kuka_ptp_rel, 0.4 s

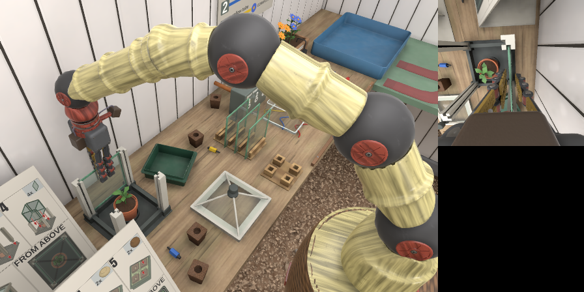R joints 0 37 22 63 0 57 -75, 782 3 153, 0 0 -100, 97 -25 0, 20. Torso joints 256. Camera 290 434 879, 23 -65 -72, -92 -38 5

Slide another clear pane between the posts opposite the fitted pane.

PTP_REL {A1 0.24, A2 -2.42, A3 -1.52, A4 0.29, A5 -0.03, A6 3.74, A7 -0.23}
GRIP(23.0)
